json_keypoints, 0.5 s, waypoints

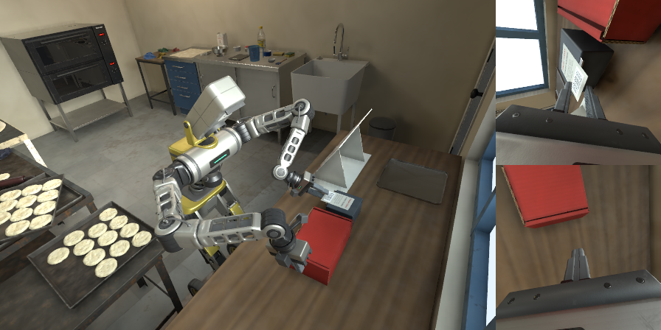R 594 -201 156, 24 22 -94, 96 5 26, 0. L 483 204 85, 80 38 -47, -50 -1 -87, 25. Base. Camera 817 -629 865, -54 61 -57, 78 61 -9
{"right": {"points": [564.7, -227.3, 268.9, 584.4, -201.1, 153.1, 603.7, -200.0, 158.3]}, "left": {"points": [386.9, 158.8, 140.8, 471.4, 204.1, 65.1, 494.1, 204.7, 104.3]}, "base": [0.0, 0.0, 0.000]}

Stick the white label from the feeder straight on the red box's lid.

{"right": {"points": [564.2, -227.2, 269.7, 583.8, -201.0, 153.8, 603.4, -199.9, 159.1]}, "left": {"points": [386.8, 159.6, 147.3, 477.7, 204.2, 82.0, 487.7, 204.6, 99.4]}}
